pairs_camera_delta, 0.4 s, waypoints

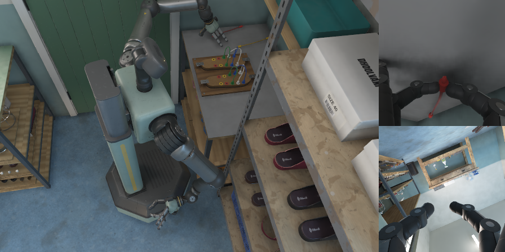R -209 476 1677, -94 30 -16, 31 61 -73, 22, tips 0 -21 145, 23 103 129, 0 19 147, -23 103 129. L 165 -578 1918, 33 33 89, -61 -65 46, 7, tips 0 14 128, 23 -87 142, 0 -10 131, -23 -84 143. Base. Camera 2089, 4 -54 -84

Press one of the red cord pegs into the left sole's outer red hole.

R: rotation rx=+0.1 ry=+0.0 rz=+0.0 thumb thumb_x=+0 thumb_y=+0 thumb_z=+0 index index_x=+0 index_y=+0 index_z=+0 middle middle_x=+0 middle_y=+0 middle_z=+0 ring ring_x=+0 ring_y=+0 ring_z=+0 | L: position x=-59 y=+30 z=-22 rotation rx=-0.1 ry=-0.1 rz=+0.2 grip=-7 thumb thumb_x=+0 thumb_y=-12 thumb_z=-6 index index_x=+0 index_y=-3 index_z=-2 middle middle_x=+0 middle_y=+20 middle_z=-14 ring ring_x=+0 ring_y=-4 ring_z=-3
